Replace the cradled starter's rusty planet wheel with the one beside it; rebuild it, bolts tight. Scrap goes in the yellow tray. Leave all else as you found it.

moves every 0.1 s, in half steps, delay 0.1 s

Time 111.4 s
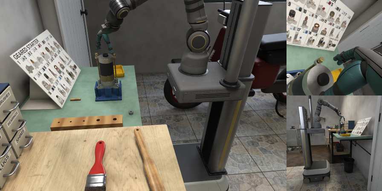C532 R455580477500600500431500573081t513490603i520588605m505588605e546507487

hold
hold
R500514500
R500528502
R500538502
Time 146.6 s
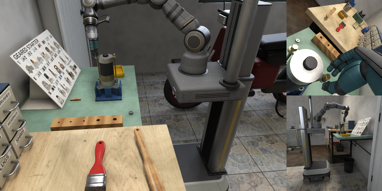C532 R445582476500600500503500400020t512521605i520553605m505554605e518527508

R508490503498572500500t500484500i500518500m500517500
R508496503500568502500t500482500i500518500m500518500
R508498501500568500500t500481500i500519500m500518500
R510498501500566500500t500483499i500515499m500517500
R510498501500566500500i500510499
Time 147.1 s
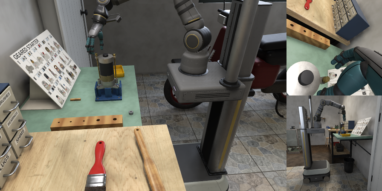C532 R447580476500600500448500415064t512501605i520578606m506578606e533514505

R512498503500566500500
R512498501500566500500
R512498501500566500500
R512498501500566500500
R512498501500566500500
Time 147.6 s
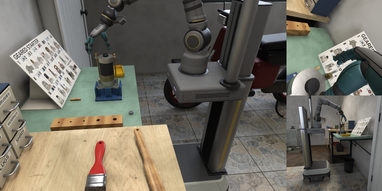C532 R449579476500600500412500453081t512491604i520588605m506589606e545508495

R510500501500566500500
R510500501500568500500
R508500501500568500500
R508500501500568500500
R506498501500568502500
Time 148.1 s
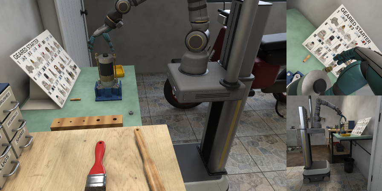C532 R452580476501600500400501504081t512490603i520588605m506589606e551506489

R506500503500568502500
R508500503500568502500
R508500503500568500500
R508500503500568500500
R508500501500562500500
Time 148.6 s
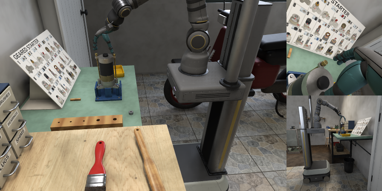C532 R454580477500600500416500554081t512490603i520588605m506589606e548507487

R506500501500542500500
hold
R500500502
hold
hold
